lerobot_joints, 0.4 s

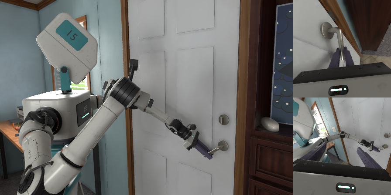R joints 55 59 -13 101 -35 84 -16, 374 -182 1301, -7 98 -17, 92 0 -39, 128. L joints 90 25 -122 58 -116 24 30, 774 223 891, 74 -8 -67, -40 -85 -35, 18. Torso joints 381. Camera 463 -980 1410, -3 99 -15, 100 3 -3
{"right_j1.pos": 55.0, "right_j2.pos": 58.9, "right_j3.pos": -13.1, "right_j4.pos": 101.2, "right_j5.pos": -34.7, "right_j6.pos": 83.6, "right_j7.pos": -16.4, "right_grip.pos": 100, "left_j1.pos": 89.7, "left_j2.pos": 24.8, "left_j3.pos": -121.6, "left_j4.pos": 57.8, "left_j5.pos": -116.3, "left_j6.pos": 24.3, "left_j7.pos": 29.6, "left_grip.pos": 14, "t1.pos": 380.7}

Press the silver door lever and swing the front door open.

{"right_j1.pos": 55.0, "right_j2.pos": 58.8, "right_j3.pos": -13.1, "right_j4.pos": 100.9, "right_j5.pos": -34.7, "right_j6.pos": 83.8, "right_j7.pos": -16.5, "right_grip.pos": 100, "left_j1.pos": 92.2, "left_j2.pos": 27.3, "left_j3.pos": -121.1, "left_j4.pos": 71.0, "left_j5.pos": -124.0, "left_j6.pos": 30.5, "left_j7.pos": 37.3, "left_grip.pos": 0, "t1.pos": 380.6}
